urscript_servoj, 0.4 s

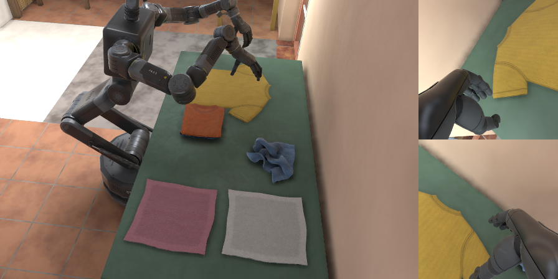R joints 93 29 -63 96 -126 96 -124, 589 -109 972, 0 0 -100, 100 0 0, 96, tips 15 -12 123, 21 106 124, 4 106 125, -13 107 122, -28 104 102. L joints 64 54 -32 102 73 -84 1, 540 283 911, 0 0 -100, -84 54 1, 39, tips 15 -20 124, 21 -73 125, 4 -74 125, -12 -76 122, -27 -78 109. Torso joints 189. Base. Camera 600 -1527 1878, -9 73 -68, 99 14 2
servoj([1.6303, 0.5038, -1.0960, 1.6714, -2.1977, 1.6791, -2.1661]) # right
rq_move(0) # right
set_thumb([0.015, -0.012, 0.123]) # right
set_index([0.021, 0.106, 0.124]) # right
set_middle([0.004, 0.106, 0.125]) # right
set_ring([-0.013, 0.107, 0.122]) # right
set_little([-0.028, 0.104, 0.102]) # right
servoj([1.1124, 0.9394, -0.5606, 1.7857, 1.2799, -1.4626, 0.0151]) # left
rq_move(152) # left
set_thumb([0.015, -0.020, 0.124]) # left
set_index([0.021, -0.073, 0.125]) # left
set_middle([0.004, -0.074, 0.125]) # left
set_ring([-0.012, -0.076, 0.122]) # left
set_little([-0.027, -0.078, 0.109]) # left
set_torso([0.189])
set_base([0.000, 0.000, 0.0000])

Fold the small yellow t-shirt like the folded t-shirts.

servoj([1.1552, 0.8427, -0.5923, 1.5847, 1.3739, -1.4639, -0.3213]) # left
rq_move(174) # left
set_thumb([0.015, -0.021, 0.124]) # left
set_middle([0.004, -0.073, 0.125]) # left
set_ring([-0.012, -0.073, 0.122]) # left
set_little([-0.027, -0.075, 0.109]) # left
set_base([0.000, 0.000, 0.0001])
